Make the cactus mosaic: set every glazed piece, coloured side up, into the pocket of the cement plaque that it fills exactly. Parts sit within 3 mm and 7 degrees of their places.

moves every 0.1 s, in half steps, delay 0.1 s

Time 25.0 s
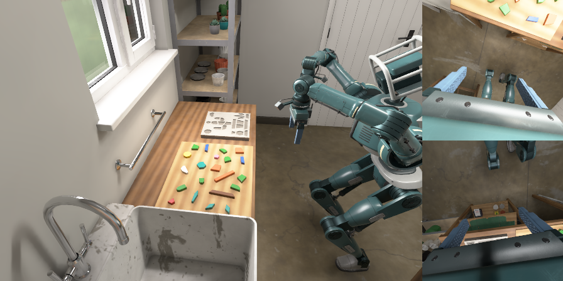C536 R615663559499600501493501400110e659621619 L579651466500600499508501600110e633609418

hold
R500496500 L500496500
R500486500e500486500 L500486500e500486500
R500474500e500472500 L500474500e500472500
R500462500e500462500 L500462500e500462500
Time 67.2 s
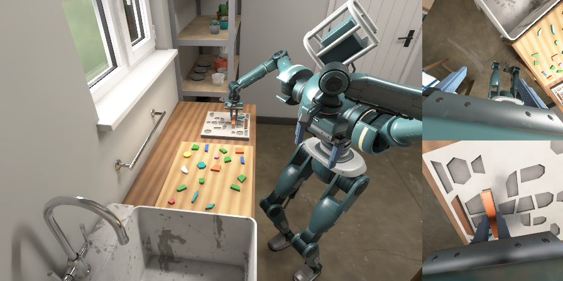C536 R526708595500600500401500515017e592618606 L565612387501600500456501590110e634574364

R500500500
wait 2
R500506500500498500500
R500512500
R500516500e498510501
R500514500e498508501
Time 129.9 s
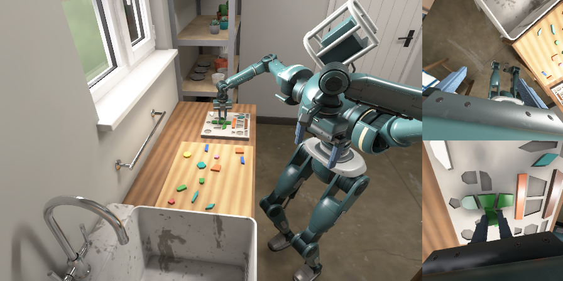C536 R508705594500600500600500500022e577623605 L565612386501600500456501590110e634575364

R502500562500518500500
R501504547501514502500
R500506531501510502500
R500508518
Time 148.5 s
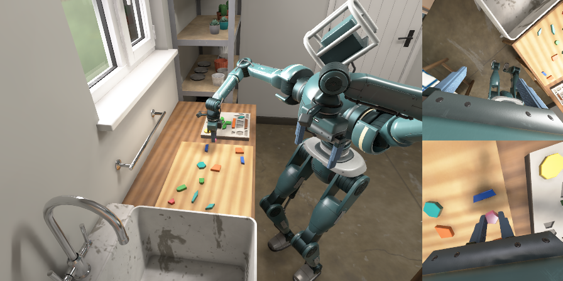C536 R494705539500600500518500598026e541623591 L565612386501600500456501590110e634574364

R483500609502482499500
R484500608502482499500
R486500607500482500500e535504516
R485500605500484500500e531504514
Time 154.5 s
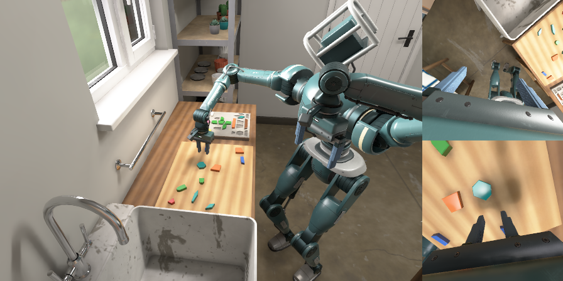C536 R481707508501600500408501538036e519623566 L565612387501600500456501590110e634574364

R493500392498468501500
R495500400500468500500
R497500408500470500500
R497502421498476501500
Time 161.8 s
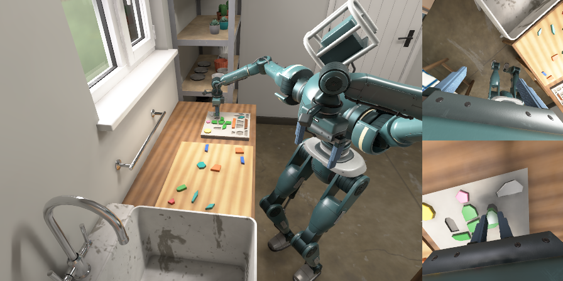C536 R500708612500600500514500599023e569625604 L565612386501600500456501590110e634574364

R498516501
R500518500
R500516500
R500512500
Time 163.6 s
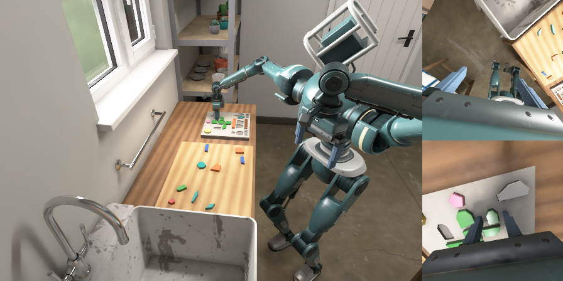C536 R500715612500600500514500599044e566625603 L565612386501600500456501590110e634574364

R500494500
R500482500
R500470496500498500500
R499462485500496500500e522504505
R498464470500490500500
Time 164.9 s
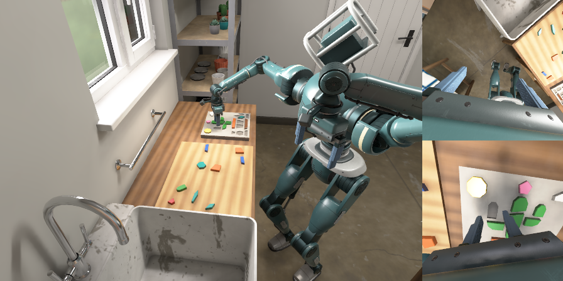C536 R499706579500600500475500597044e566624603 L565612386501600500456501590110e634574364

R498502392499462498500
R497500390498462501500
R497500390498462501500
R497500390500462500500
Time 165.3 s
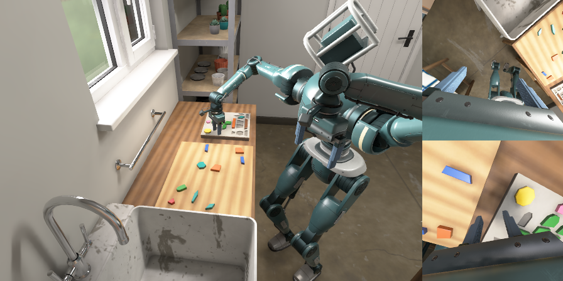C536 R499706555500600500448500585044e553623599 L565612386501600500456501590110e634574364

R498500392499464498500
R497500390497464499500
R496500393498462501500e426494441
R498500392500462500500e425488430
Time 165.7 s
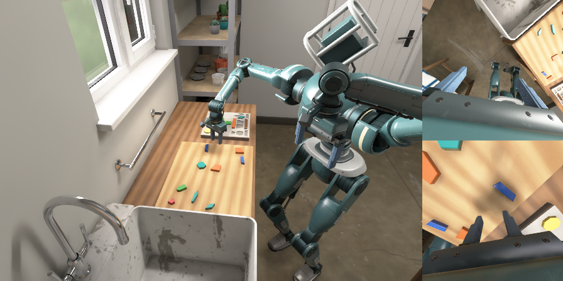C536 R498706531500600500426500568044e538623589 L565612386501600500456501590110e634574364

R496498393500464500500
R498500396498464501500
R498500405497466499500
R498504423499474498500
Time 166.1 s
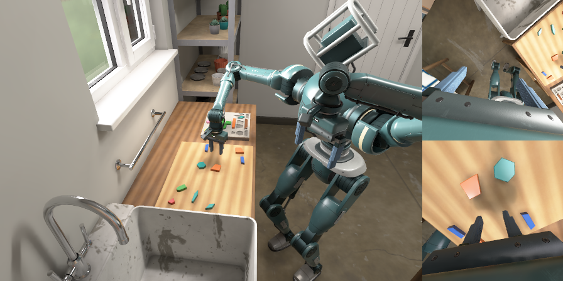C536 R498706508500600500410500544044e523621572 L565612386501600500456501590110e634574364

R498510441500480500500
R499514458498486501500
R499512476498492501500
R499510489500496500500
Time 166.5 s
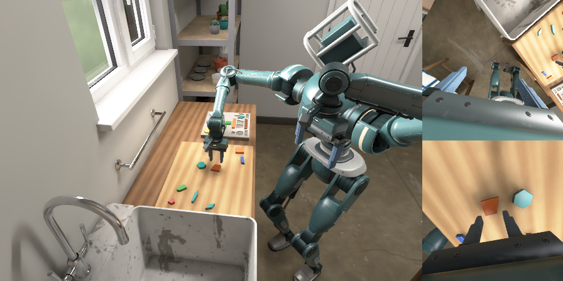C536 R497708494500600500404500529044e516623561 L565612386501600500456501590110e634574364

R498506496
hold
hold
R500500500
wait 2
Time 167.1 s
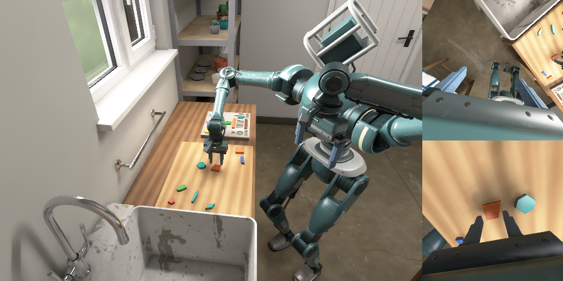C536 R497710493500600500404500527044e515623559 L565612386501600500456501590110e634574364

R500506500500498500510
R500514500
R500520500
R501524502
R501524502
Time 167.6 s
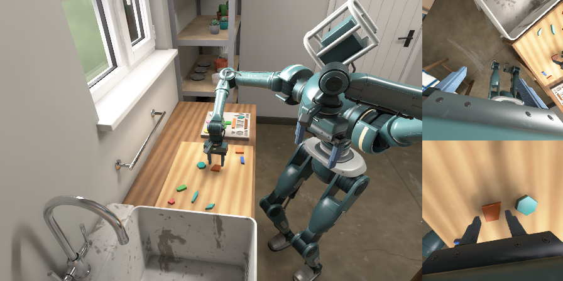C536 R497712493500600500403500526054e515625558 L565612386501600500456501590110e634574364

R500520500
R500516500
R500510500
hold
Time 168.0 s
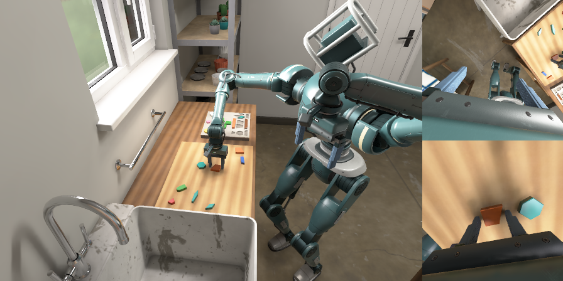C536 R497717493500600500403500526054e515627557 L565612386501600500456501590110e634574364

hold
hold
R500500500500500500460
R500500500500500500460
R500500500500500500460
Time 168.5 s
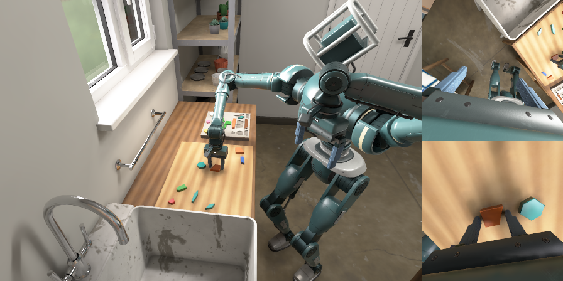C536 R497717493500600500403500526049e515627557 L565612386501600500456501590110e634574364

R500500500500500500460
R500500500500500500490
R500500500500500500490
R500494500500500500490
R500482500
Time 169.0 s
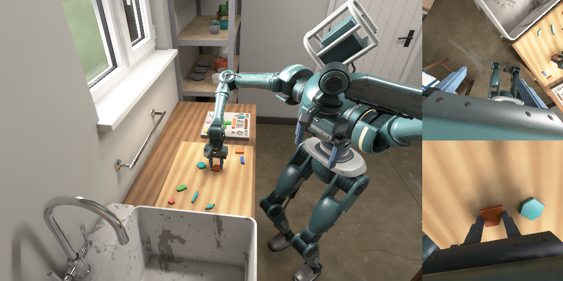C536 R497717493500600500403500526041e515627557 L565612386501600500456501590110e634574364

R502470504e503480510
R504460512500504500500
R509458527500510500500
R517460543500518500500
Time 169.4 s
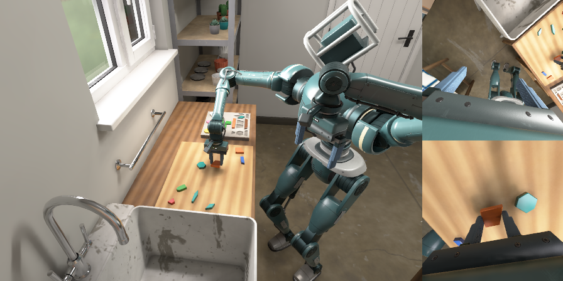C536 R498710495500600500404500528041e516624559 L565612386501600500456501590110e634574364

R523470560500524500500
R528486575500530500500
R532496587502534499500
R535500592502536499500
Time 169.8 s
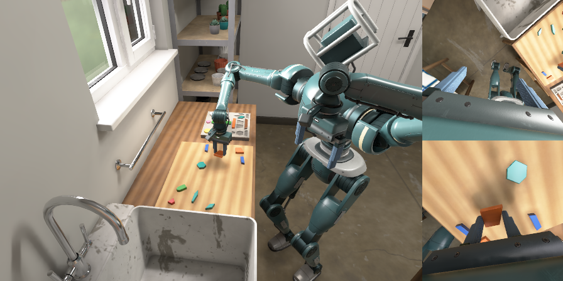C536 R502705506500600500410500543041e523621573 L565612386501600500456500590110e634574364

R535500594500536500500
R536500596500538500500
R535500594502536499500
R535500594502536499500
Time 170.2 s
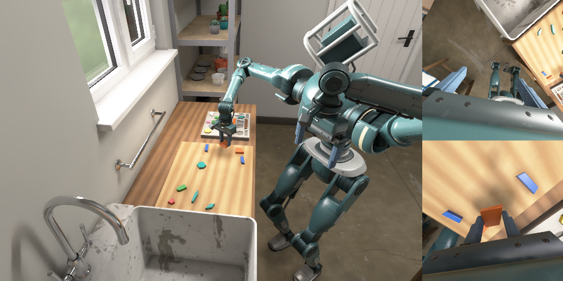C536 R510705527500600499426500567041e540622591 L565612387501600500456500590110e634574364

R535500594500538500500e606508552
R535500594500538500500e609510544
R535500594502536499500e605510533
R535498594502536499500e605508524
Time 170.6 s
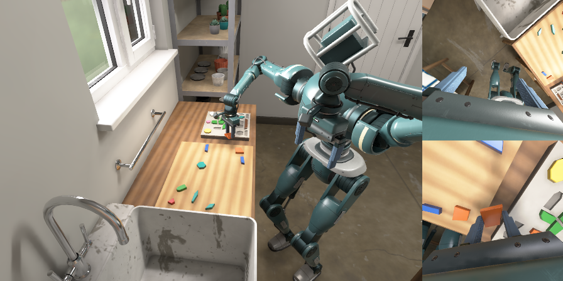C536 R518705550500600500450500587041e563624602 L565612387501600500456500590110e634574364

R536500596502538499500
R535500594500536500500
R535500594500536500500
R534498597502538499500e583496497
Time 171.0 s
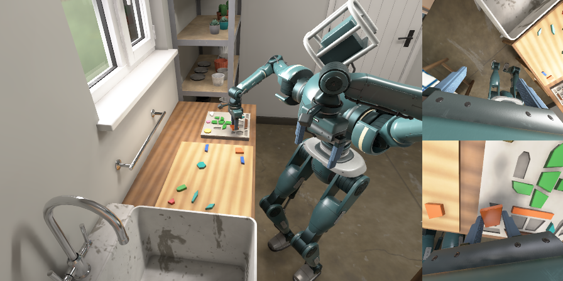C536 R526705571500600499476501597041e585624606 L565612387501600500456500590110e634574364

R535498592502536499500e574504492
R531500585500534500500
R527500573500530500500
R522500558503522501500
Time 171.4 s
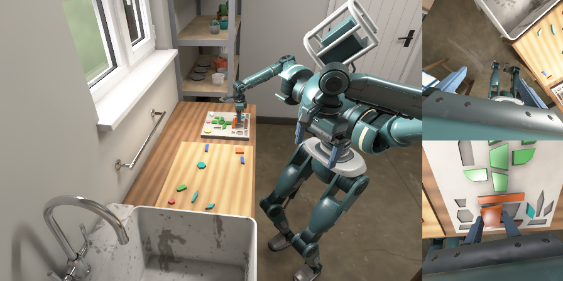C536 R533705590500600499503501600041e601624605 L565612386501600500456501590110e634574364

R517504543503516501500
R511508530500512500500
R506510517
R502508508500502500500
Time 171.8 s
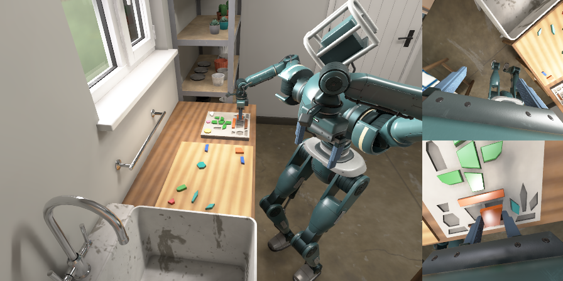C536 R536706599500600500514500599041e607623603 L565612386501600500456501590110e634574364

R501508502
R500506500
R500504500
hold
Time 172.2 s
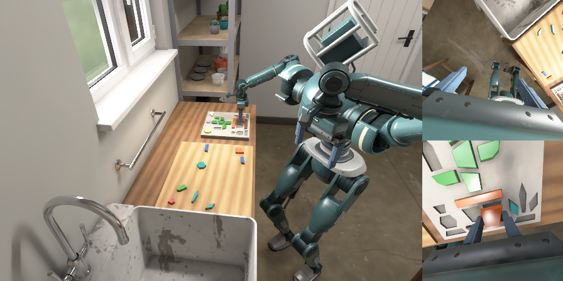C536 R537708599500600500514500599041e606624604 L565612386501600500456501590110e634574364

hold
R500500500
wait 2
R500506500500502500500e502508499
R501512502e496510500
R501518502e494506501
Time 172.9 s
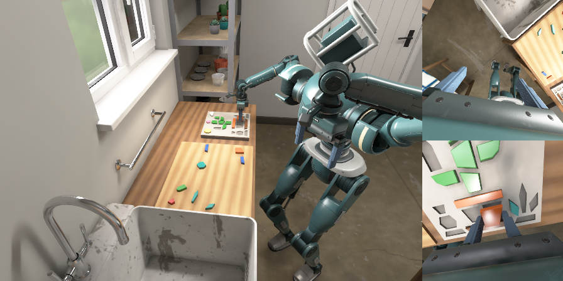C536 R537708599500600500514500599041e606625603 L565612387501600500456501590110e634574364

R501520502e494508501
R500516500
R500512500
R500510500
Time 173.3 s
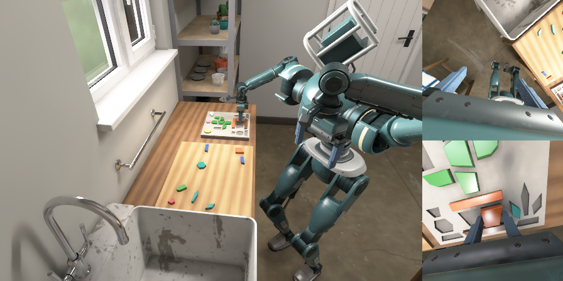C536 R537712600500600500515500599041e605626604 L565612386501600500456501590110e634574364

R500510500
R500508500
R500506500
R500504500
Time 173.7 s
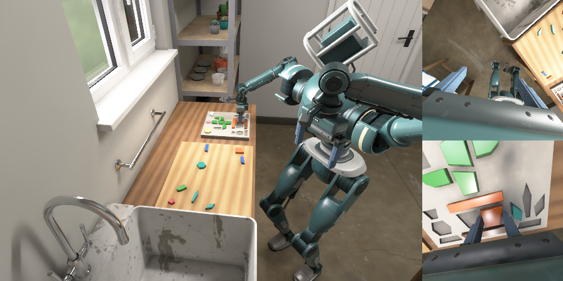C536 R537714600500600500515500599041e605626604 L565612387501600500456501590110e634574364

R499502498
hold
R500502500
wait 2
R500502500502502499510
R500502500502502499507
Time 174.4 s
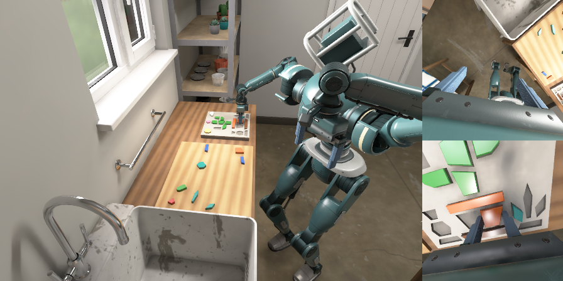C536 R537715599500600500515500599041e604626604 L565612386501600500456501590110e634574364

R500502500500500500500
hold
R500494500
R500482500
